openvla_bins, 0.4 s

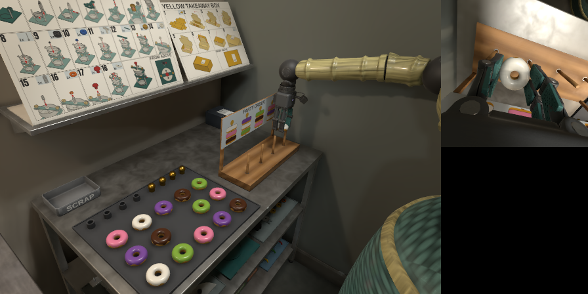R 262 -95 1197, -4 88 48, -61 36 -70, 49. Base. Camera 647, 4 -87 -49

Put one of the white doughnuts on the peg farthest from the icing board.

152 113 155 129 131 130 110 128 128 128
